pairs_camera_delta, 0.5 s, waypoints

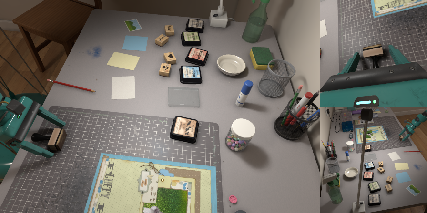R -283 85 644, 64 52 57, -8 78 -62, 84. Camera 592, 4 -62 -78

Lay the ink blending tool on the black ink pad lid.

position x=+0 y=-1 z=+0 grip=-40
